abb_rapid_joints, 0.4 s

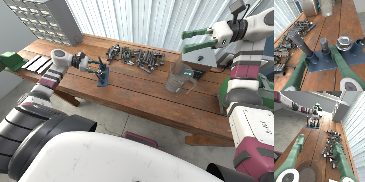R joints 60 25 65 -83 100 -57, 505 -56 297, -9 93 -36, 100 10 0, 80. L joints 8 58 71 -60 80 -88, 437 340 92, 35 -81 -47, -92 -39 -1, 53. Torso joints 733. Camera 116 22 505, 49 15 -86, 30 -95 0
T_ROB_R: MoveAbsJ [59.9,25.0,64.6,-83.0,100.0,-57.0], vmax, fine, tool0;
T_ROB_R: g_MoveTo 80.1;
T_ROB_L: MoveAbsJ [8.3,58.3,70.8,-60.4,80.4,-88.4], vmax, fine, tool0;
T_ROB_L: g_MoveTo 53.1;
Set_torso [732.6];

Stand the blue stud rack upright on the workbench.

T_ROB_R: MoveAbsJ [59.7,25.2,65.0,-82.8,99.9,-56.9], vmax, fine, tool0;
T_ROB_L: MoveAbsJ [2.4,58.3,63.7,-56.6,79.3,-97.8], vmax, fine, tool0;
T_ROB_L: g_MoveTo 43.7;
